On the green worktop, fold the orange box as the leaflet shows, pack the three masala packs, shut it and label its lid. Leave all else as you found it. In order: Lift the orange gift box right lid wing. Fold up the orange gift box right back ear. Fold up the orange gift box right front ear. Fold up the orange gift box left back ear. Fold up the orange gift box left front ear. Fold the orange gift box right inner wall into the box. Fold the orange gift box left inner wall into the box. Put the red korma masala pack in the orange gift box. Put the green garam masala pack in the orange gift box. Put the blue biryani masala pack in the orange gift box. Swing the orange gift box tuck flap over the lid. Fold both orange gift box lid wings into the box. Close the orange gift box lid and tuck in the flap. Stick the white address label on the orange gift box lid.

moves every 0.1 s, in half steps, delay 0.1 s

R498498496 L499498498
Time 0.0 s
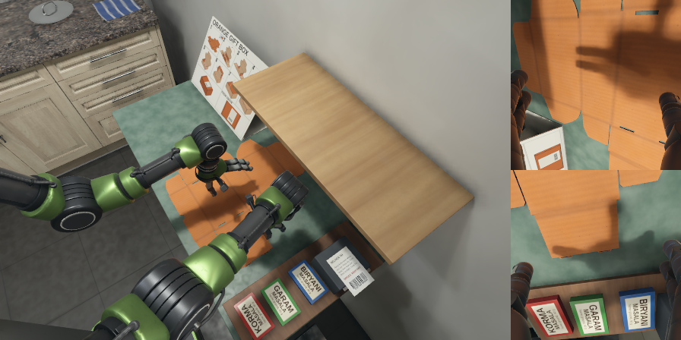C558 R503707317500600500587500550126t500425646i512574647m488574647e466625261 L479707365542588524424548456126t500575645i512426647m488426647e394654316

hold
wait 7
R498500496502502499500t500501500i500499500m500499500 L498498496499498498500
R511512500507514497500t500509500i500491500m500491500 L502502484498488490500
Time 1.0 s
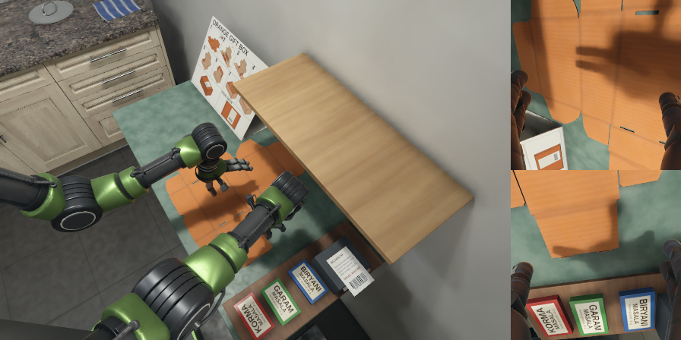C558 R503707317500600500587500550126t500425646i512574647m488574647e467624261 L479707365542588524424548456126t500575645i512426647m488426647e394654316

R522526501513530495500t500512500i500488500m500488500 L505506472495476483500
R528528499515540494500t500511500i500489500m500489500 L503504460491466480500
R527520491517544493500t500510499i500490499m500490499 L498496455486462482500
R523506482517544495500t500511500i500489500m500489500 L492486451482460484500
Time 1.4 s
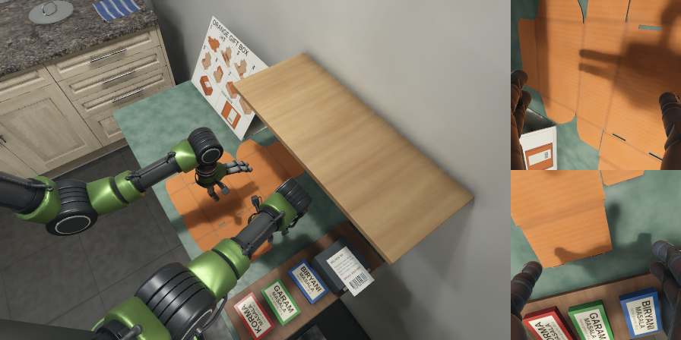C558 R507711318502600505593496537108t500436646i512562647m488562647e468626259 L480708362545585527434552446126t500575645i512426647m488426647e391656314

R518492471518544497500t500511500i500489500m500489500 L490478450479460485500
R512480462518544497500t500512500i500488500m500488500 L490472450479460485500
R509470455517544499500t500511497i500489496m500489496 L488466451479460487500
R504462448517544499500t500511492i500489491m500489491 L489460453479460487500
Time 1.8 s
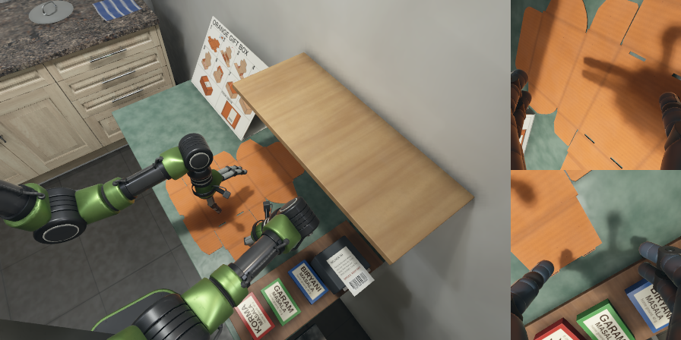C558 R511711314508599514599491510083t500449646i512549647m488549647e464637248 L479705353546584528454550426126t500575645i512426647m488426647e385658310

R503454445517544499500t500513486i500487485m500487485 L488456455479462487500
R500448439517544499500t500509492i500494496m500494496 L486452456479462485500
R499442435518544501500t500508498i500495499m500495499 L486448456479462485500
R495438432518544501500t500503495i500497495m500497495 L484446457477462486500
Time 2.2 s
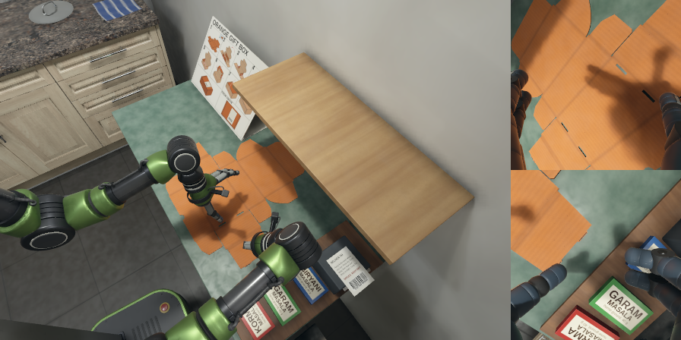C558 R512703305513597521598491482052t500465634i512534635m488534635e456648234 L477697345546584529478543412126t500575645i512426647m488426647e379659307

R493434431519544503500t500504498i500496497m500496497 L485444459477462486500
R492432430519544503500t500498496i500501496m500501496 L484444461477462488500
R492430430517544504500t500500499i500500499m500500499 L483444464477462488500
R492430430517544504500t500507497i500495498m500495498 L483442464477462488500
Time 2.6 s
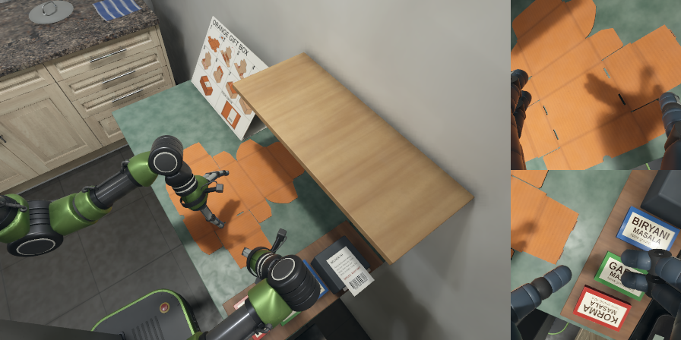C558 R512692294518594528589496455045t500469632i512531633m488531633e446655222 L475688338546584529503531405126t500575645i512426647m488426647e373660303

R493428431517542504500t500501500i500500499m500500499 L481440465477462486500
R492428430517542504500t500506496i500495497m500495497 L482440467477462486500
R492428430516544502500t500496499i500502499m500502499 L480440467476462489500
R491428432516544502500 L480440469476462489500
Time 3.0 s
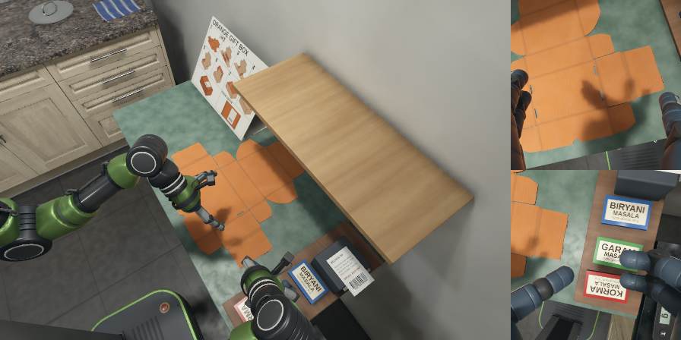C558 R511681283523592532576503436041t500471630i512529631m488529631e438658213 L472679333546584528525518405126t500575645i512426647m488426647e368660301

R491432437515540505500 L479444472477464488500
R494454455510528504500 L485462480485474491500
R497478477 L492480490
R498494494 L497494499497496499500
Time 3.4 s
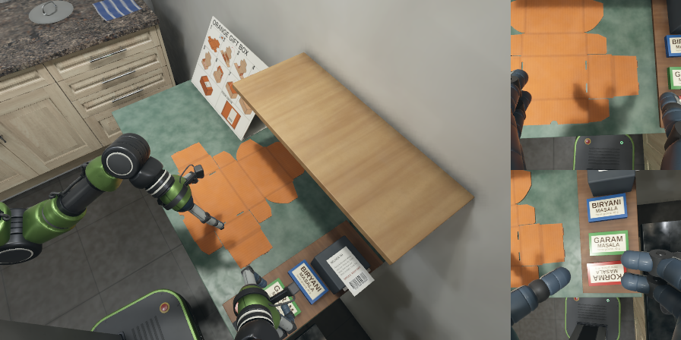C558 R510668270530589534556512418045t500468629i512530630m488530630e431659208 L469668327546585526548501412126t500575645i512426647m488426647e364660299

hold
hold
hold
hold
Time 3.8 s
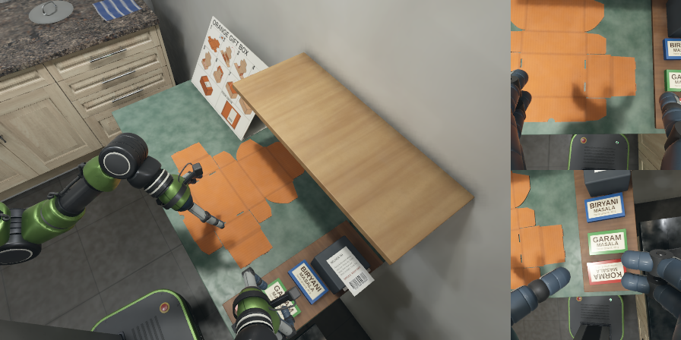C558 R510667270530589534554513417045t500468629i512530630m488530630e431660208 L469667327546585526550500413126t500575645i512426647m488426647e364660299

R495498498 L495498498
R497498497 L495498498
R497498497 L495498498
hold
